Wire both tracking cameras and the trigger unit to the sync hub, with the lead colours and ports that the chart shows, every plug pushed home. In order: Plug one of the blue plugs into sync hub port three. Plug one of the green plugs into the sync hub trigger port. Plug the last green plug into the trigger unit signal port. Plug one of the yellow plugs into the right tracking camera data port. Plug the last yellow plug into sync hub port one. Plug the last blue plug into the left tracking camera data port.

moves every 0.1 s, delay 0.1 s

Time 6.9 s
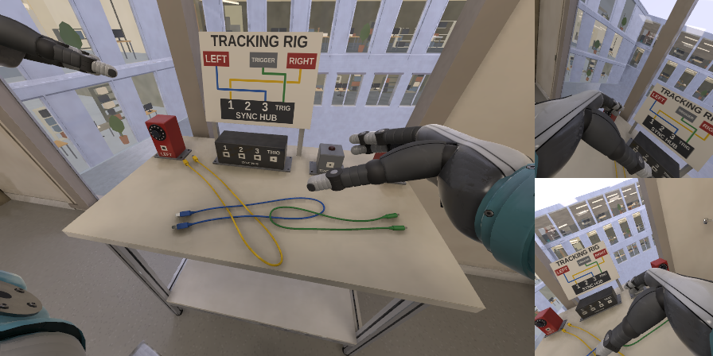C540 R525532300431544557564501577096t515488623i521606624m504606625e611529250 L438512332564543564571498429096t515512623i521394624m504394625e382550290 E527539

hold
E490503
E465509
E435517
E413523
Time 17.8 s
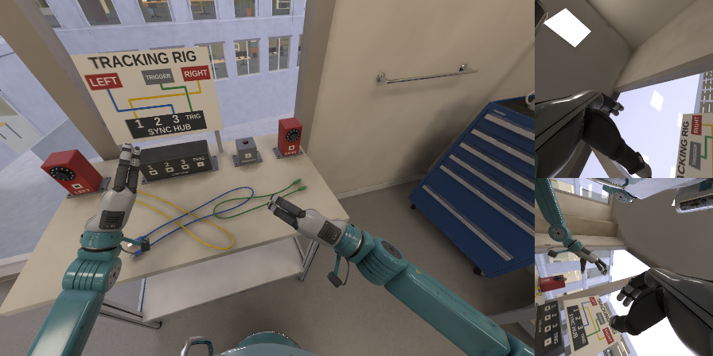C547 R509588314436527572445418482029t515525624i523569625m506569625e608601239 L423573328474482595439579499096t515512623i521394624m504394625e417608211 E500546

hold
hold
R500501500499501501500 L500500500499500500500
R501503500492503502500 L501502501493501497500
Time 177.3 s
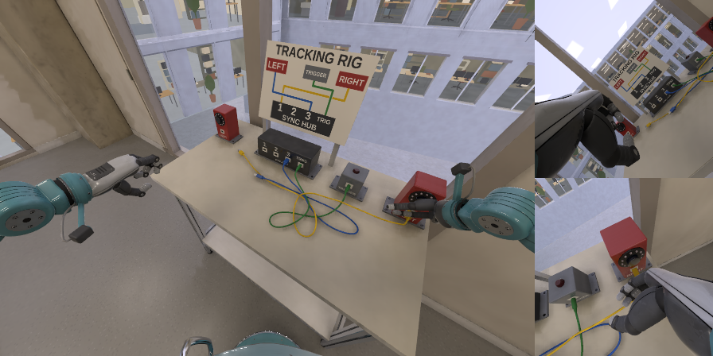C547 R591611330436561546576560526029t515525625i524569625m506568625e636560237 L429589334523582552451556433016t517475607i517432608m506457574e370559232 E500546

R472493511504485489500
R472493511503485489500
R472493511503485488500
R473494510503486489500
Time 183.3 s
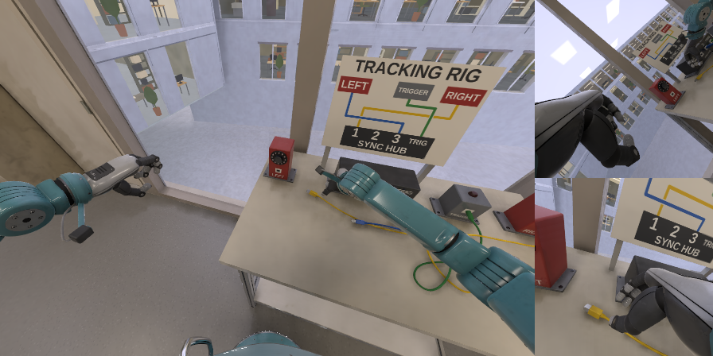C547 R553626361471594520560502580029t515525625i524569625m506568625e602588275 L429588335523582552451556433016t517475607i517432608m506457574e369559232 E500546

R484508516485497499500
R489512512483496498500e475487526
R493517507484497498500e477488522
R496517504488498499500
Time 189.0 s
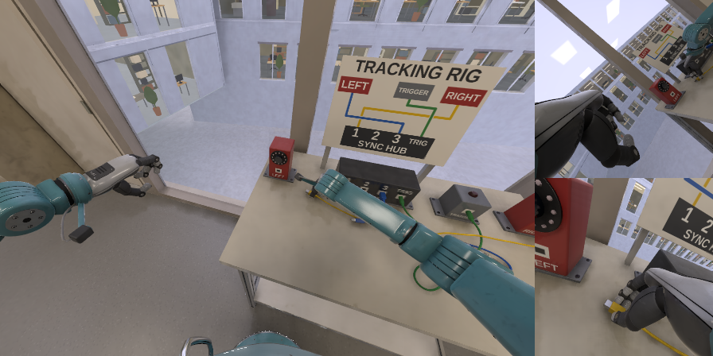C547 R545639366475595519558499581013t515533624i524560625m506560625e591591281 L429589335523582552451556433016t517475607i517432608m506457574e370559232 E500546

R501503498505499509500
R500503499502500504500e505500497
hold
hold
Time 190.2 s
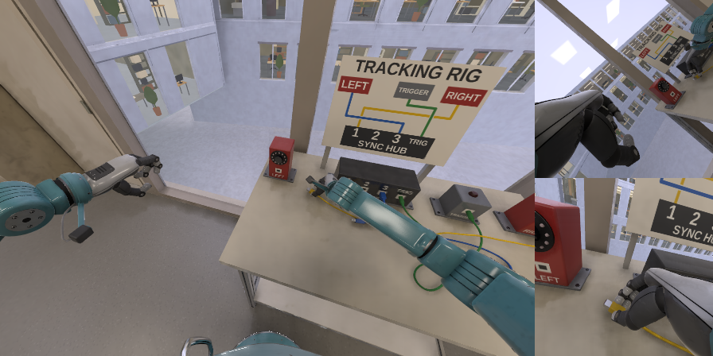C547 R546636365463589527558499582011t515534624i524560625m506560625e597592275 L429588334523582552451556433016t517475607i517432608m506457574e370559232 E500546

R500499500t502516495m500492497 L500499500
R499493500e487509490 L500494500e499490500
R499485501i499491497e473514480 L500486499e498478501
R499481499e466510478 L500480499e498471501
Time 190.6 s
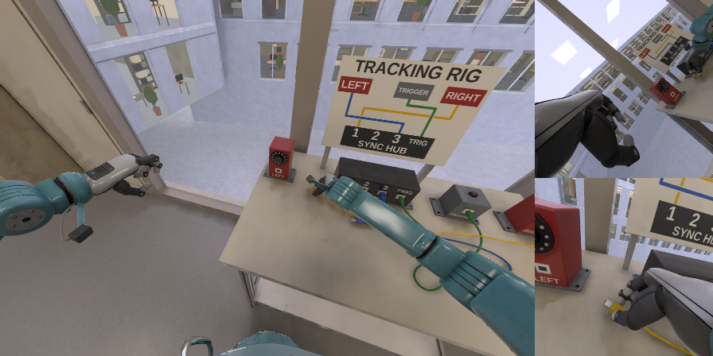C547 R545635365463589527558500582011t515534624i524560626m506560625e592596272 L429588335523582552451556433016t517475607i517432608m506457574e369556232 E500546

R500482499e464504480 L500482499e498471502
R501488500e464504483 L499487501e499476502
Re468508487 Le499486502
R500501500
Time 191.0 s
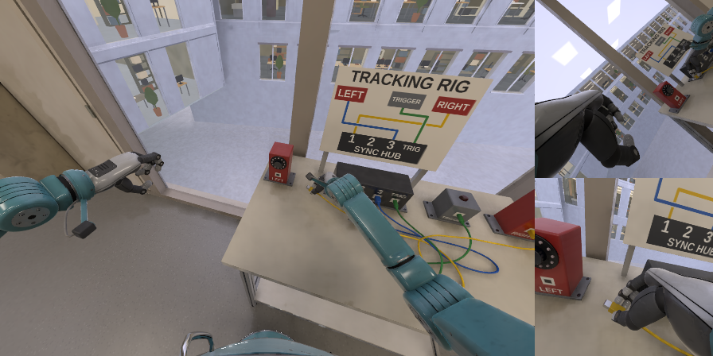C547 R546635367462589527558500582011t515534624i524560626m506560625e577606267 L429589337523582553451556433016t517475607i517432608m506457574e368554235 E500546

hold
L501499500
hold
hold
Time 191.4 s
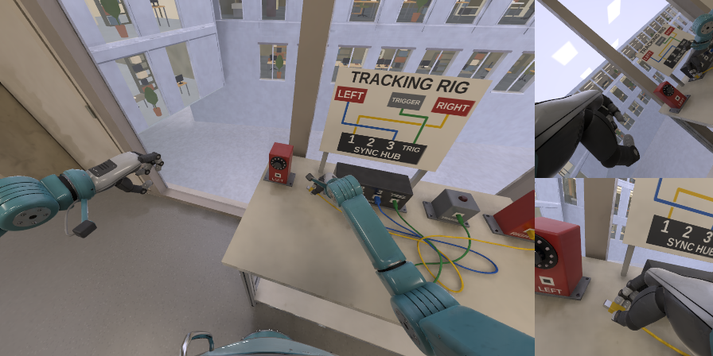C547 R546636367463589527558500582011t515534624i524560626m506560625e576606266 L429588337523582552451556433016t517475607i517432608m506457574e368553235 E500546

R503499495499508500500e501500499
R508498490498516499500e500501498
R510497488498518499500e501500499
R509498488498518499500e499500500
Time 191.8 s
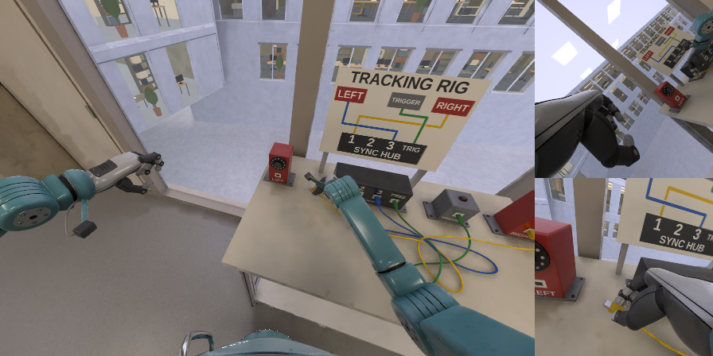C547 R548635365467589530567500574011t515534624i524560625m506560625e576607266 L429589337523582552451556433016t517475607i517432608m506457574e368553235 E500546

R509498488497519499500e496500502
R509498488497519499500e497498505
R509497489497518498500e499497507
R510498489497518498500e500496508
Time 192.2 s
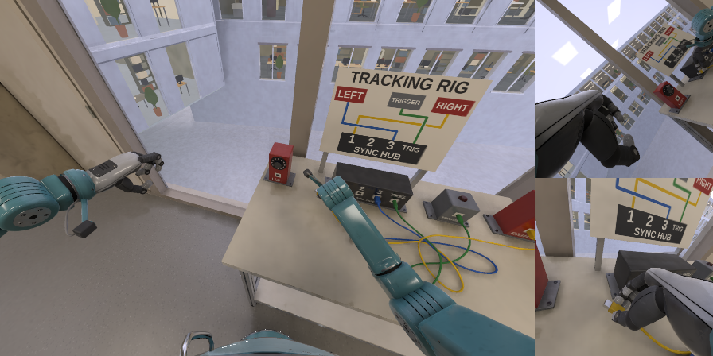C547 R552634360477591535585502553011t515534624i524560625m506560625e576606266 L429589337523582552451556433016t517475607i517432608m506457574e368553235 E500546

R509498489497518499500e496497507
R510498489497518499500e491498506
R510499490497518499500e488499505
R511499492497519499500e488498506
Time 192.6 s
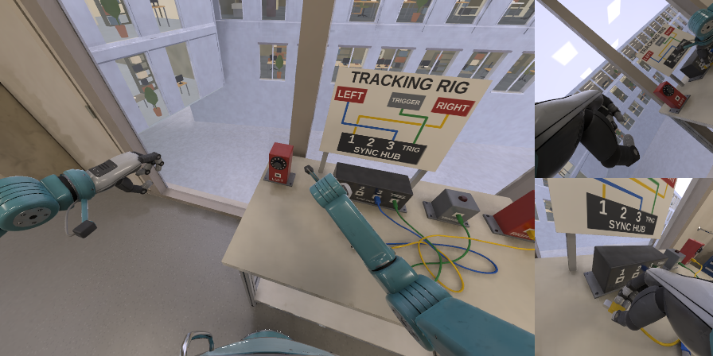C547 R557634355488593536596502528011t515534624i524560625m506560625e574605269 L429589337523582552451556433016t517475607i517432608m506457574e368553235 E500546

R512501494497519498500
R513502497497518498500
R513503500498518499500
R513503503498518499500
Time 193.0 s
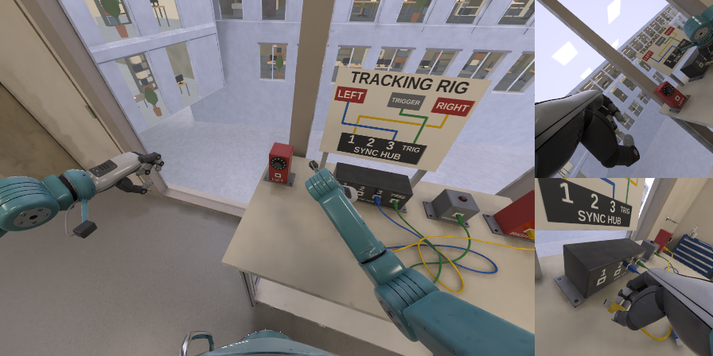C547 R563634353501594534600500497011t515534624i524560625m506560625e567603273 L429589337523582552451556433016t517475607i517432608m506457574e368554235 E500546

R513504506497518498500
R511503508497517499500
R508502510498512499500t503516495
R506501510499507499500
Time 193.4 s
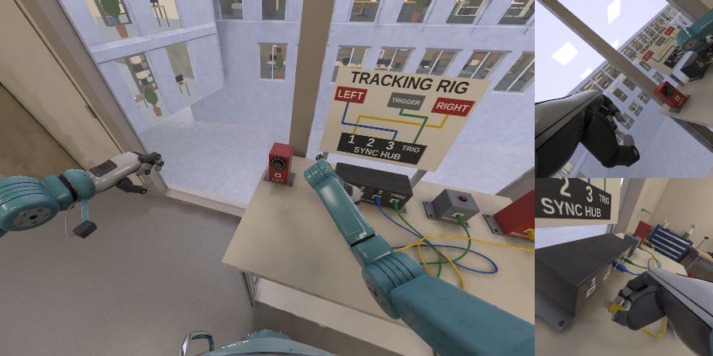C547 R569636355510595528596498472011t515534624i524560625m506560625e562598281 L429589337523582552451556433016t517475607i517432608m506457574e368554235 E500546

R503500507
hold
hold
hold
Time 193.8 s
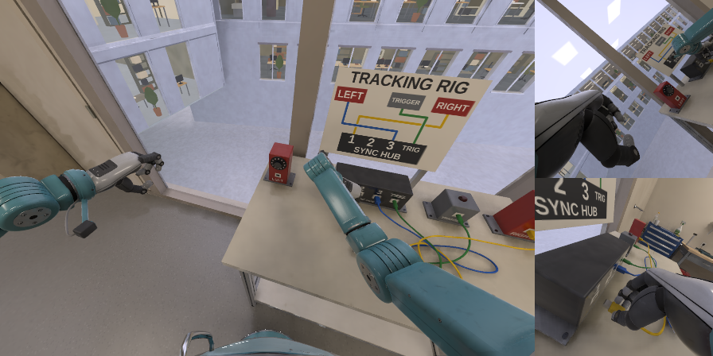C547 R570636358512595527595497468011t515534624i524560625m506560625e561596283 L429589337523582552451556433016t517475607i517432608m506457574e368554235 E500546

hold
R503500504499500501500
R504501509498499501500
R504501510
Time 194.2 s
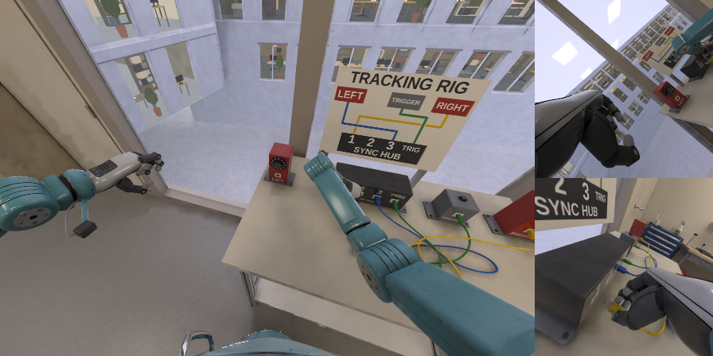C547 R570636358512596527595497468011t515534624i524560625m506560625e561595284 L429589337523582552451556433016t517475607i517432608m506457574e368554235 E500546

R502500508
R502500506
R501499505
R501500504
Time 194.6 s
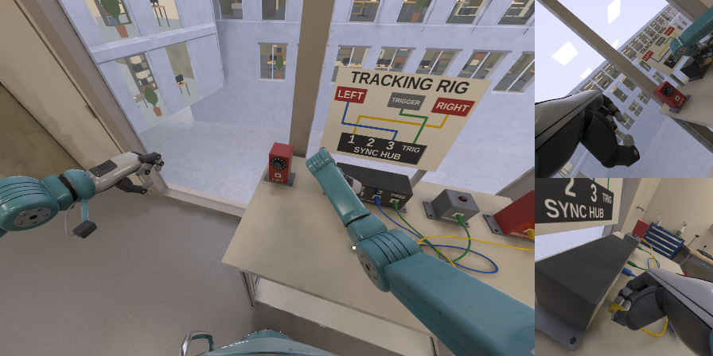C547 R572636362511596526595497469011t515534624i524560625m506560625e560592288 L429589337523582552451556433016t517475607i517432608m506457574e368554235 E500546

R501500503
R501500502
hold
hold
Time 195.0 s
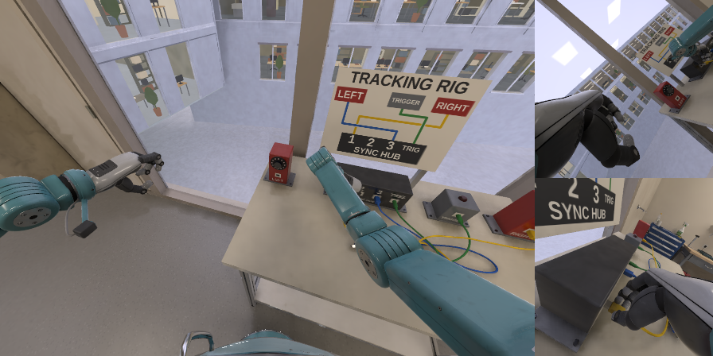C547 R572636363511596526595497469011t515534624i524560625m506560625e560591288 L429589337523582552451556433016t517475607i517432608m506457574e368554235 E500546

hold
hold
hold
R501500504
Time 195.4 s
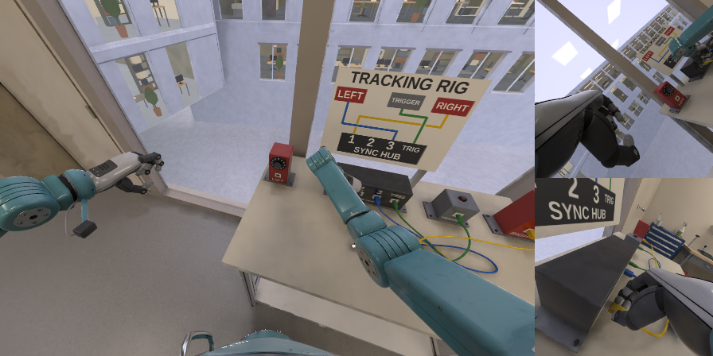C547 R572636363511596526595497469011t515534624i524560625m506560625e560591288 L429589337523582552451556433016t517475607i517432608m506457574e368554235 E500546

R502499506
R501499506
hold
hold
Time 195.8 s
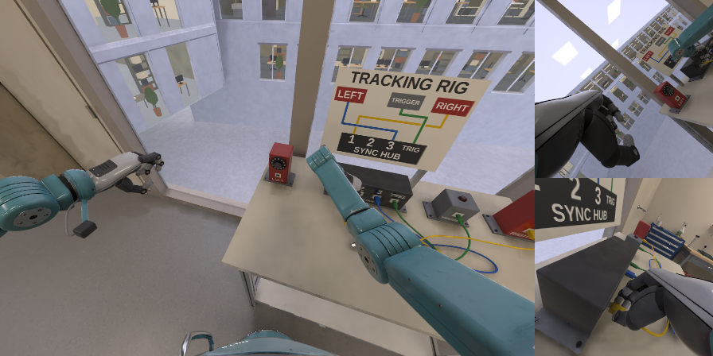C547 R572636365511596526595497469011t514534624i524559625m506560625e560590290 L429589337523582552451556433016t517475607i517432608m506457574e368554235 E500546

hold
hold
R501500501500500500500t503512497i498493498m500494498
R501500500t501504499i499498499m500498499
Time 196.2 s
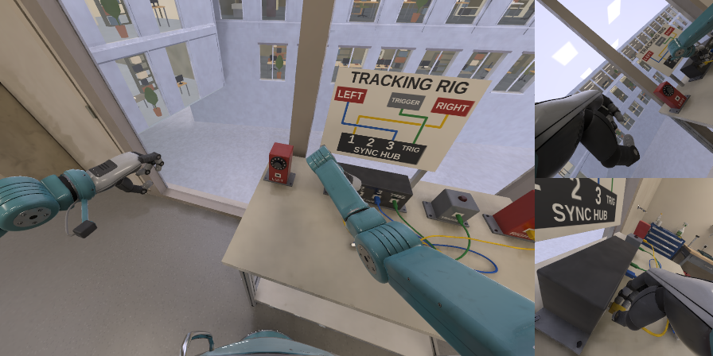C547 R572636365511596526595497469011t514534624i524559625m506560625e560590290 L429589337523582552451556433016t517475607i517432608m506457574e368554235 E500546

Rt500499500i500501500m500501500
R500501499i501502500
R498503493503499500500t500499500i501502500m500502500
R496505485506499500500t500498500i500503500m500503500
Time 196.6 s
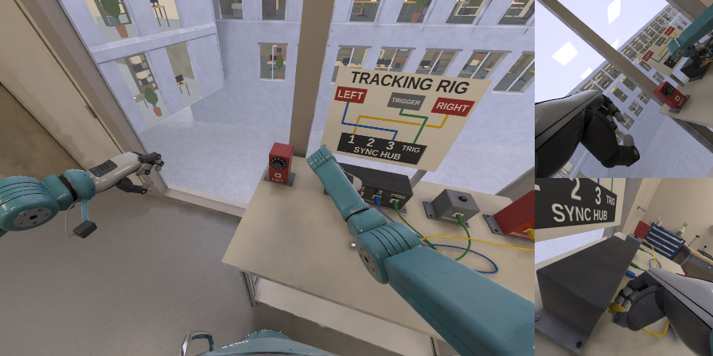C547 R572636364511596526595498469015t514532625i524561626m506562626e561592287 L429589337523582552451556433016t517475607i517432608m506457574e368553235 E500546

R495505481507498500500t500497500i500503500m500504500
R495504483506498499500m500502500
R497503490504499499500i500501500
Rt501500500
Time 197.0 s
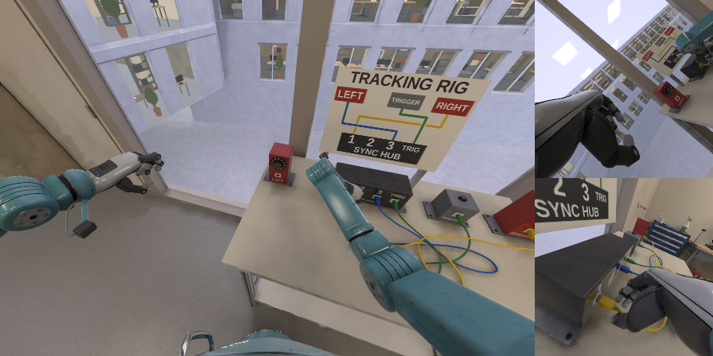C547 R570638358511593535596500471020t514529625i525564626m506565626e563599280 L429589337523582552451556433016t517475607i517432608m506457574e368553235 E500546

Ri499500500
R500500500
Rt501504500i500497500m500497500
R500501500t500506500i500494500m500495500
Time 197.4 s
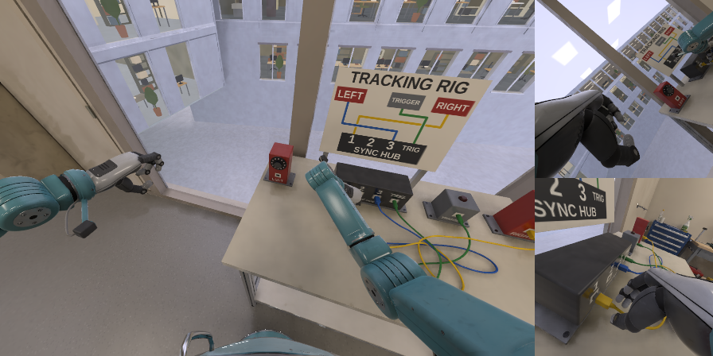C547 R570638357511593536596500471019t515530625i524564626m506564625e563600278 L429589337523582552451556433016t517475607i517432608m506457574e368553235 E500546

R501502501t500506500m500495500
Rt500506500i500494500m500494500
R501500501t500506500i500494500m500494500
Rt500506500i500494500m500494500
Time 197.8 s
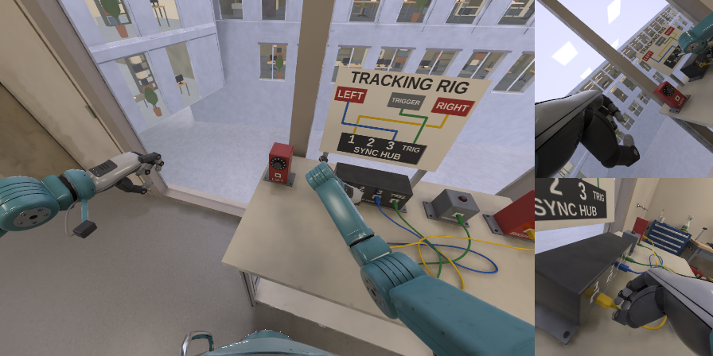C547 R571638357511593536596500471005t515537625i524557626m506557626e563600278 L429589337523582552451556433016t517475607i517432608m506457574e368553235 E500546

Rt500506500i500497500m500494500
R500500502t500508499i499499499m500494499
R500500503t500504499m500493499
R501498506t500505498i499497499m500496498
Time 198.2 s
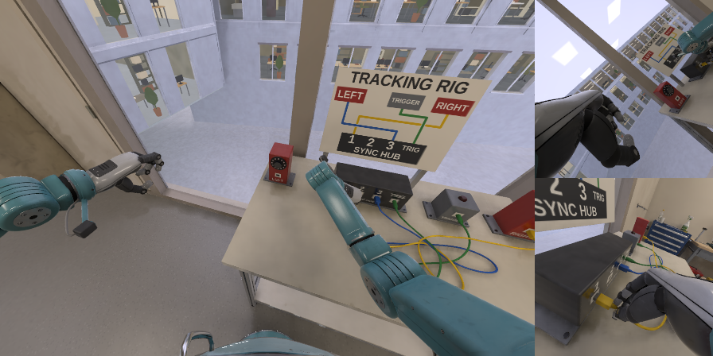C547 R571638358511593536596500471003t515538626i524557626m507554627e563600279 L429589337523582552451556433016t517475607i517432608m506457574e368554235 E500546

R503497508t502519493i498489497m499490495
R503497510t504534484i496482493m498485490e503494508
R503497511t507545475i495478490m497480487
R504497512t507544475i495478489
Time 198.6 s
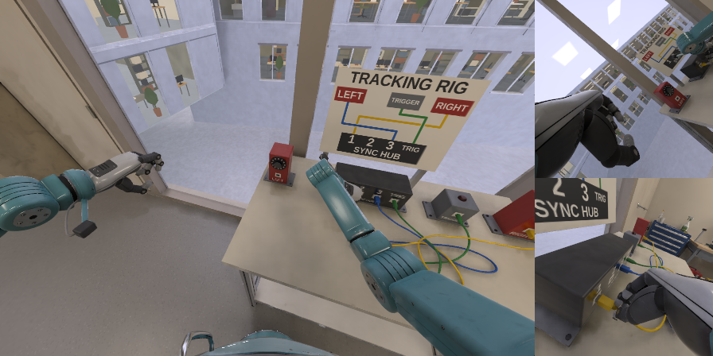C547 R571638359511593535596500471000t514538625i523555626m506552626e563599281 L429588337523582553451557434016t517475607i517432608m506457574e369553236 E500546

R503498510
R502498510t508539477
R502498510
Ri495482491
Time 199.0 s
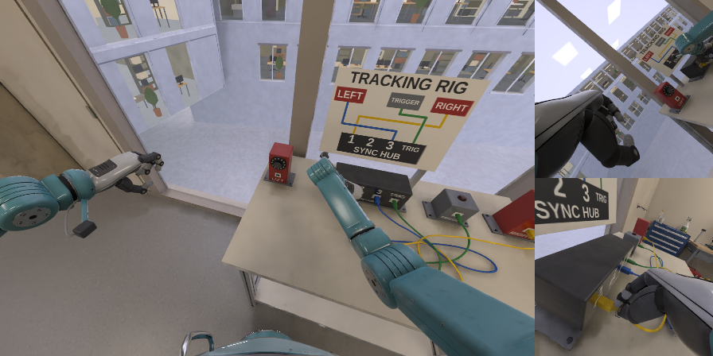C547 R572637360511593534596500470000t513543624i524551625m507551625e564598282 L429588337523582553451557434016t517475607i517432608m506457574e368553236 E500546

hold
R502498509t508538478
R501499504501500500500t506526486i497490494m498490493
R501500499500500500500t503502497i500506500m500505498
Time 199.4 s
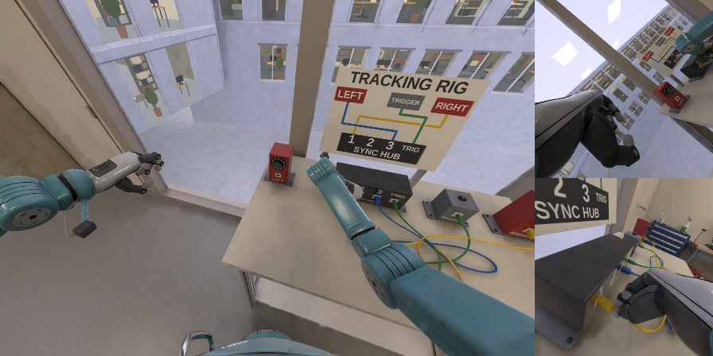C547 R572637360511593535596500470000t512543624i523552625m506551625e564598282 L429588337523582553451557434016t517475607i517432608m506457574e368553236 E500546

R501500499t503484501i501513501m500514501
R501500499t503480501i501514500m502517501
Rt503478502i501513501m501515502
R500499500t502489500i500506500m500506500
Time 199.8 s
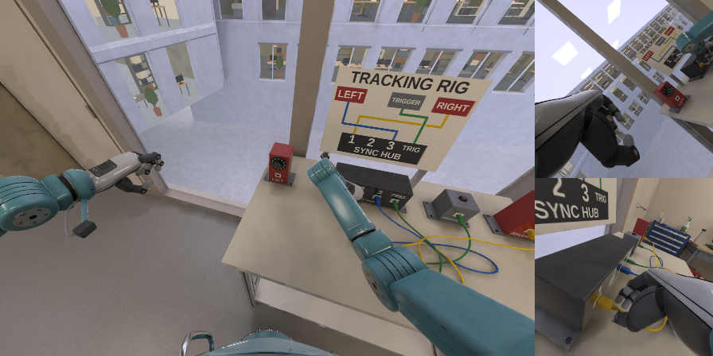C547 R572637359511593535596500470021t515529624i524564625m506565625e564598281 L429588337523582552451556433016t517475607i517432608m506457574e368553235 E500546

R499494498t500498500m500501500
R498488495t500502500
R497479491
R497471490500499500500t500502500
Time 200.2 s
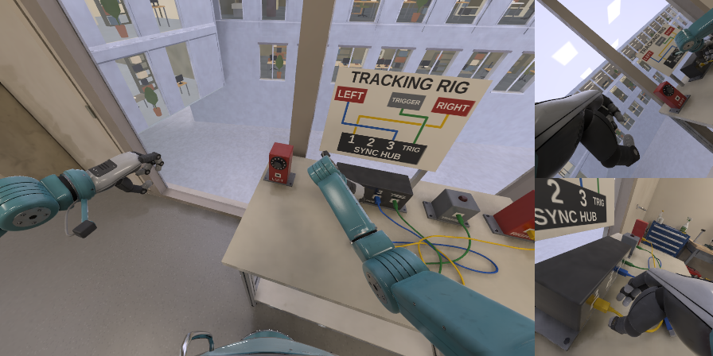C547 R571632357511593535596500471030t515524624i524568625m507569625e565599280 L429588337523582552451556433016t517475607i517432608m506457574e368553235 E500546

R498474492500492500500
R500481495500485500500
R502485495500482500500e522505489
R504486494500482500500e525504488
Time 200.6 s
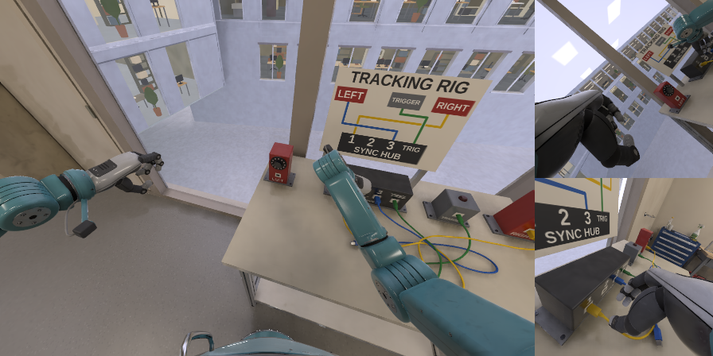C547 R571622354504593537599500489029t515525624i524568625m507569625e571601276 L429589337523582552451556433016t517475607i517432608m506457574e368553235 E500546

R506491491499482500500
R508495489499481500500
R510498488500481500500
R511500487500482501500
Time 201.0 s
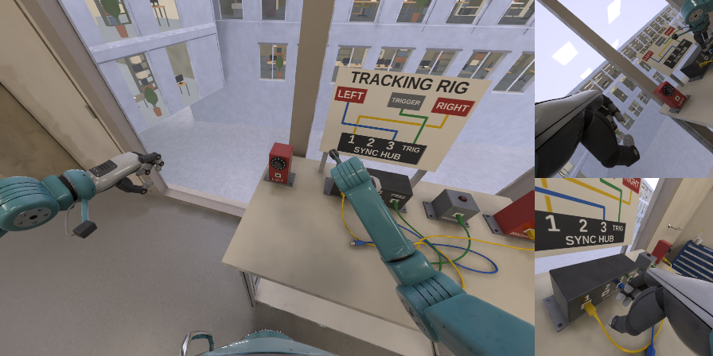C547 R573620350496593536599500513029t515525624i524568625m507569625e579603271 L429589337523582552451556433016t517475607i517432608m506457574e368553235 E500546

R511503487500482501500
R511505488500481500500
R510505488500481500500
R510505488500482501500e531494474
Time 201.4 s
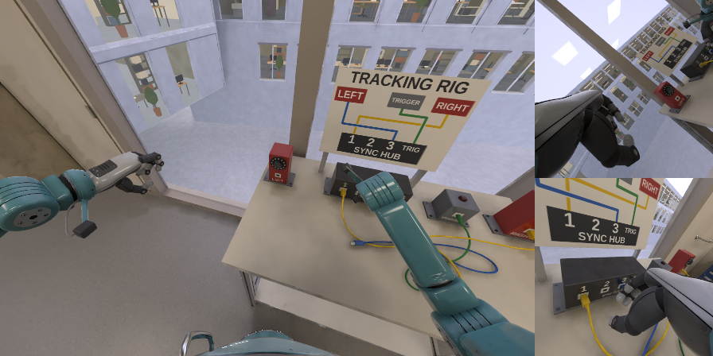C547 R578621344484593532590500544029t515525624i524568625m507569625e594604257 L429589337523582552451556433016t517475607i517432608m506457574e368553235 E500546

R511505489500482501500
R511505489500481500500
R511505488501481500500
R510505488501482500500
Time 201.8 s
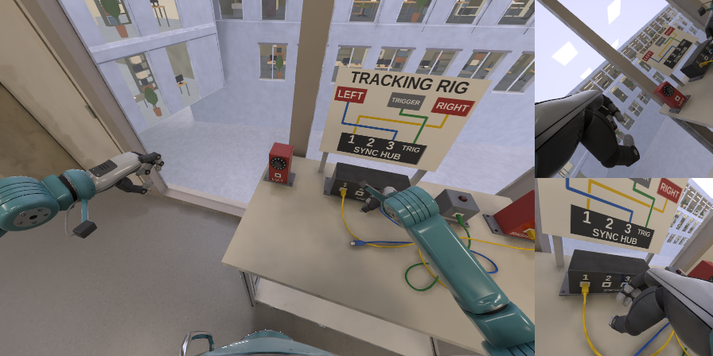C547 R582624339475593527574500567028t515525624i524568625m507569625e608600246 L429589337523582552451556433016t517475607i517432608m506457574e368553235 E500546

R510505489500482501500
R510505489500482501500
R511505489500482500500
R511505489500481500500
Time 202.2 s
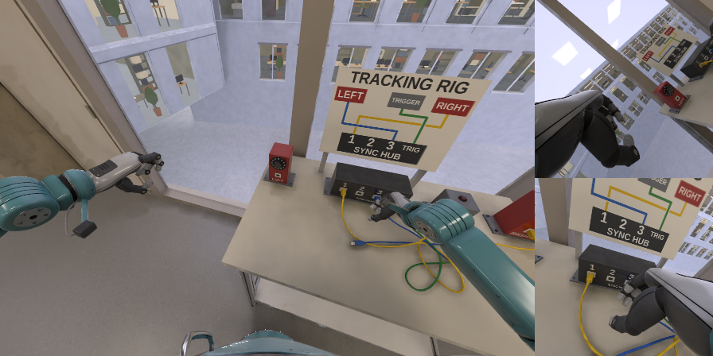C547 R586626334469593521556500583028t515525624i524568625m507569625e616594239 L429589337523582552451556433016t517475607i517432608m506457574e368553235 E500546

R510505489500481500500
R510506489500481501500
R509506489500482501500
R509507489500482500500e520466498
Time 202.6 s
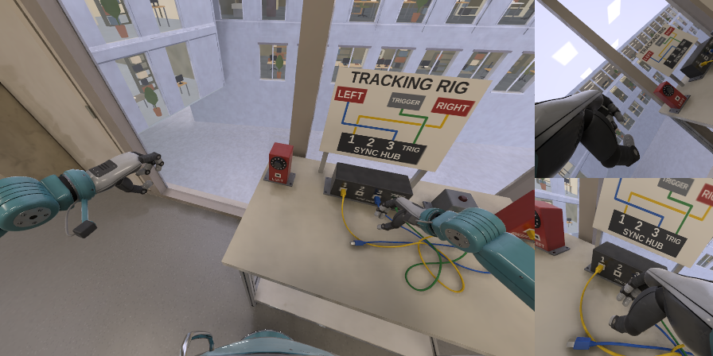C547 R590628329464593511530500595028t515525624i524568625m507569625e626582233 L429589337523582552451556433016t517475607i517432608m506457574e368553235 E500546

R507508489500481500500e518466502
R505510490500481500500
R501512493500482501500
R498512497500483501500
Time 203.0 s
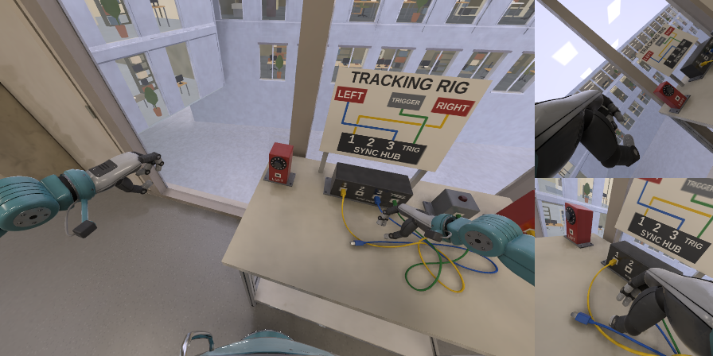C547 R592632324463593501503500600028t515525624i524568625m507569625e633569233 L429589337523582552451556433016t517475607i517432608m506457574e368553235 E500546

R498508499500489500500
hold
hold
hold
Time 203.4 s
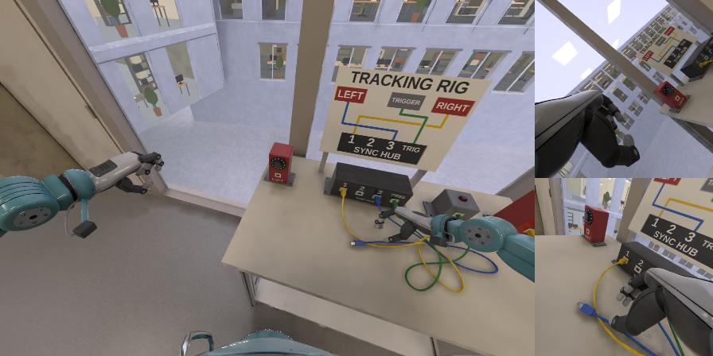C547 R592635324463593496490500599028t515525624i524568625m507569625e633568236 L429589337523582552451556433016t517475607i517432608m506457574e368553235 E500546

R484503498500501497500
R468505495500502494500
R460506494500503493500
R460507495500504492500
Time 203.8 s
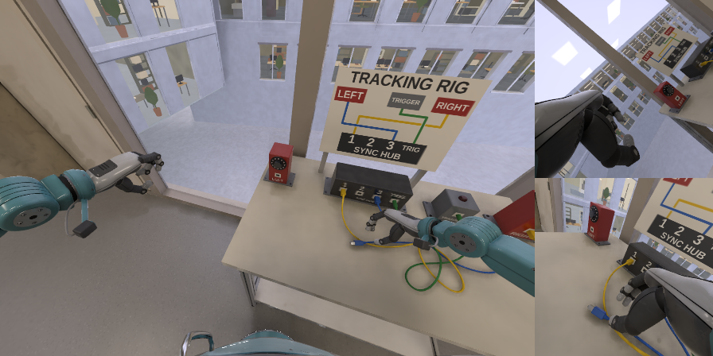C547 R583636322468595497492501600028t515525624i524568625m507569625e632572236 L429589337523582552451556433016t517475607i517432608m506457574e368553235 E500546

R469513497501504493500
R481518498501503494500
R491519499
R498516500
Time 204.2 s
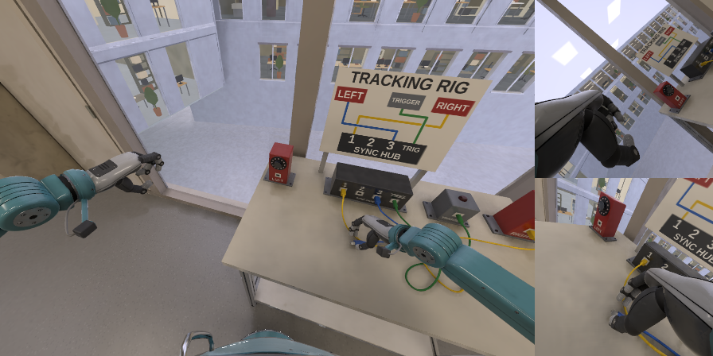C547 R572642321477597499497501600028t515525624i524568625m507569625e623586235 L429589337523582552451556433016t517475607i517432608m506457574e368553235 E500546

R500513500500500499500
R500510499
R500505500
R501502500
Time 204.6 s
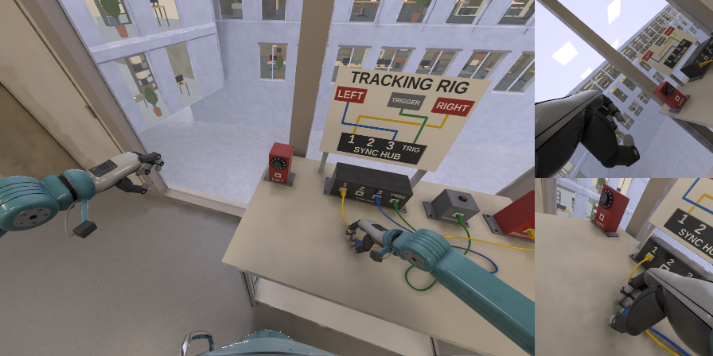C547 R572647321478597499497501600029t515525624i524568625m507569625e621589235 L429589337523582552451556433016t517475607i517432608m506457574e368553235 E500546

R505500501
R510500501
R513500502
R512500502
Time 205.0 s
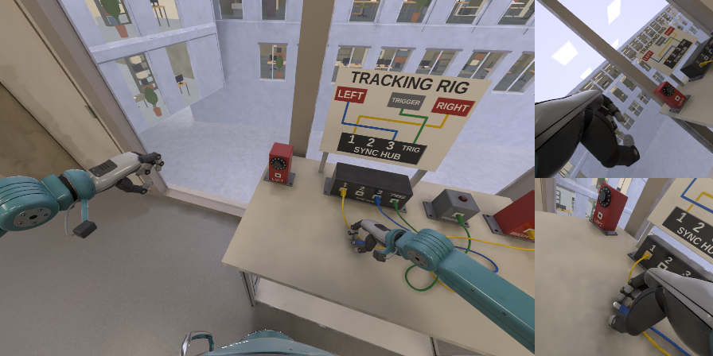C547 R575648321478597499497501600028t515525624i524568625m507568625e622587235 L429589337523582552451556433016t517475607i517432608m506457574e368553235 E500546

R508500501
hold
hold
Rm499500501
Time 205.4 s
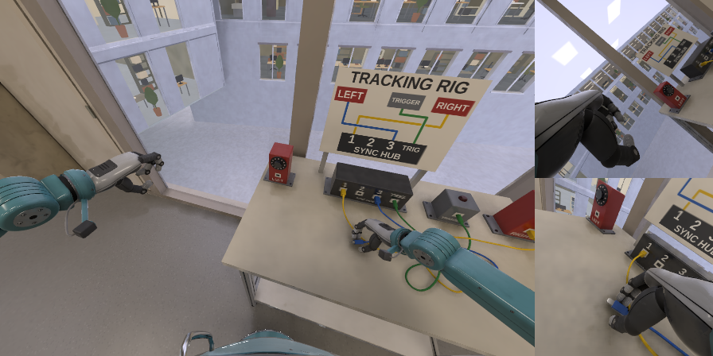C547 R577648321478597499497501600028t515525624i524568625m507568625e623586235 L429589337523582552451556433016t517475607i517432608m506457574e368553235 E500546

hold
Rt500502500i500497500m500498500
Rt500505500i500495500m500494500
Ri500495500
Rt500504500i500495500m500495500
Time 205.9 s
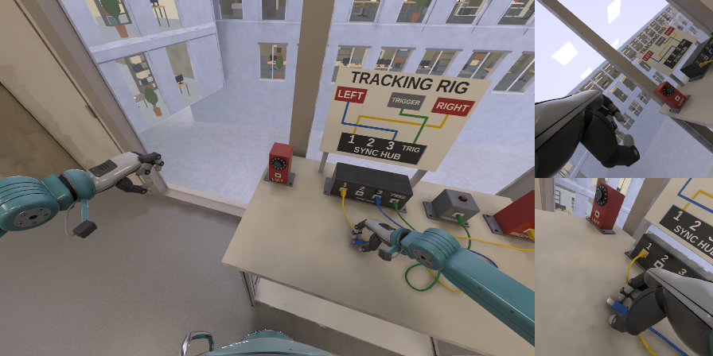C547 R577647322478598499497500600022t516528624i524565625m506565625e623586235 L429589337523582552451556433016t517475607i517432608m506457574e368553235 E500546

Rt500504500i500495500m500494500
Ri500495500m500494500
Rt499504500i500494500m500494500
Rt499499500i500494500m500500499
